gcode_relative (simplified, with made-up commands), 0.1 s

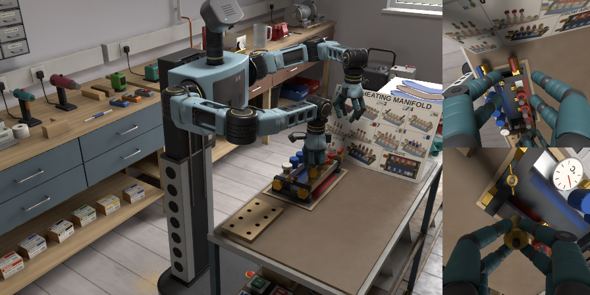R 452 25 129, 0 0 -100, -64 77 0, 8, tips 19 -12 130, 19 13 130, -19 12 130, -19 -11 130. L 464 282 230, 0 0 -100, 97 -26 0, 37, tips 19 27 131, 19 -27 131, -19 -26 131, -19 27 131. Base. Camera 996 -1211 889, -54 71 -46, 80 60 -2

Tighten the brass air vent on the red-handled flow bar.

T1 G91 G1 X0.3 Y0.2 Z0.4 A-0.1 B0.0 C-9.4 S0.0
